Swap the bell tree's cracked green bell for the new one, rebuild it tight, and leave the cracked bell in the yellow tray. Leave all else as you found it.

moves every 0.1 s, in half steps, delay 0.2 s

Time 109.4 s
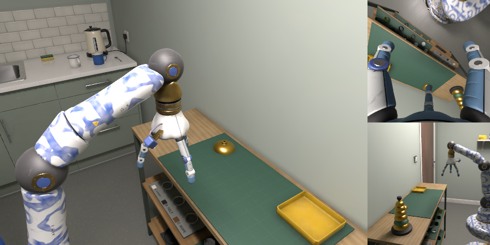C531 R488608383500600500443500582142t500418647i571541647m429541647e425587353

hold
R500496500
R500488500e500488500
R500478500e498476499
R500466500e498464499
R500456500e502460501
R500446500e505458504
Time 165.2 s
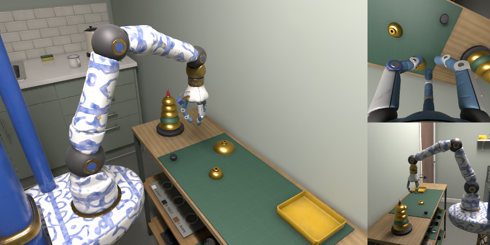C531 R507628480500600500466500594028t500478647i519511646m481511646e450543427

R456454584502476501500
R455458586502474501500
R452466589500474500500
R453474592500478500500
R452484593502480501500
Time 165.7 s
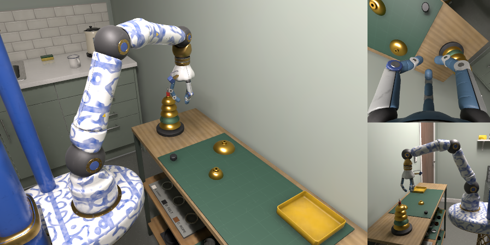C531 R495616502500600500446500584028t500478647i519511646m481511646e450546436

R452492593502480501500
R450498592500478500500
R452500589500480500500
R469502556502486501500
hold
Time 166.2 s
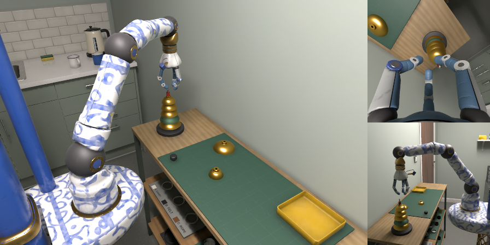C531 R483613523500600499432501574028t500478647i519511646m481511646e452554449

R500498500
hold
hold
R501528498
R501556498
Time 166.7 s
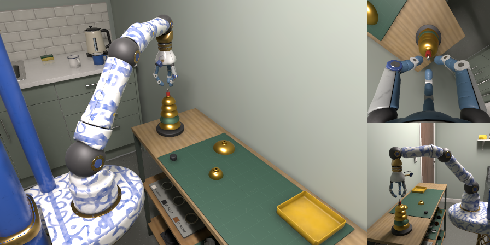C531 R479613531500600500428500569028t500478647i519511646m481511646e452558455

R500570500
R500564500
R501548498
R501530498
R500512500
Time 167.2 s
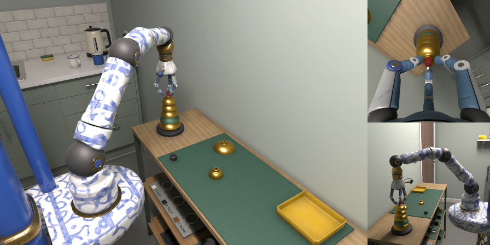C531 R479627531500600500428500569028t500478647i519511646m481511646e453558455

hold
R500504500
hold
Rt500503500m500501500
R500500500t500505500
R500498500t500506500
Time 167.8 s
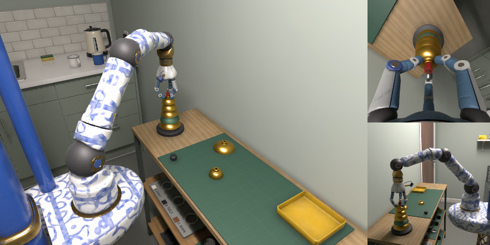C531 R480629531500600500428500569029t500478647i519511646m480511646e453558455

R500498500t500503499i497498499m503498499
Rt500504497i493496497m507495497
hold
hold
Rt500505499i496497499m504498499
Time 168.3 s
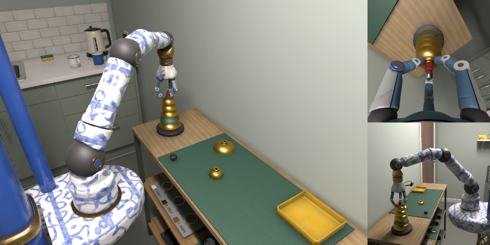C531 R480629531500600500428500569020t500483646i516509645m484509645e453558455

Rt500505498i495497498m506497498
Rt500506498i494496498
Rt500507497i492495496m508495496
Rt500508497i491495496m509495496
Rt500509496i490494495m510494495
R500498500
R500494500
